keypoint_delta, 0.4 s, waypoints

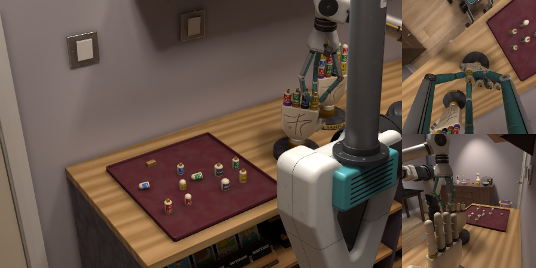R 319 675 1393, -2 100 1, -84 -3 54, 20, tips 0 -16 198, 15 9 199, -15 9 199. Base. Camera 873, 0 49 87, 100 1 0

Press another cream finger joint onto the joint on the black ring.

R500489500505500496494499503t500496501i503501500m497502500 B500500500
